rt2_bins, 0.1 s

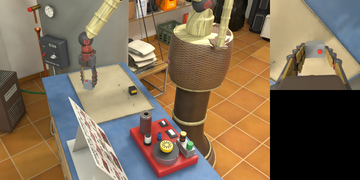R 725 103 87, 1 0 -100, 89 -45 1, 57. Base. Camera 685 1513 997, -14 -81 -57, -99 15 2

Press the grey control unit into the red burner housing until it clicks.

0 117 141 136 128 128 122 167 128 128 128
